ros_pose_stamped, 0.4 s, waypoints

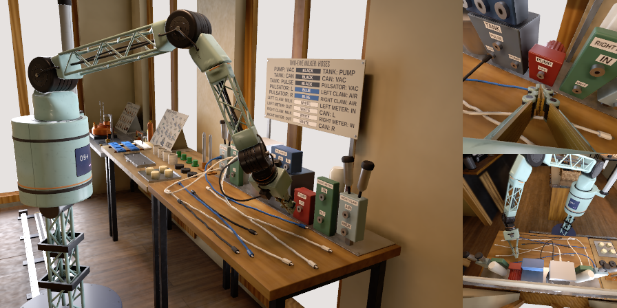R 1002 -58 86, 40 58 -71, 83 -57 0, 0. Base. Camera 947 -1480 639, -12 96 -24, 99 13 2
pose: {position: {x: 1.0017, y: -0.0579, z: 0.0859}, orientation: {x: -0.818, y: -0.431, z: -0.337, w: 0.179}}
gripper: {position: 0.0000}
base: {forward: 0.0000, left: 0.0000, turn_left: 0.000}

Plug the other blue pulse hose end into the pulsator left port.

pose: {position: {x: 1.0110, y: -0.0464, z: 0.0743}, orientation: {x: -0.825, y: -0.417, z: -0.341, w: 0.172}}
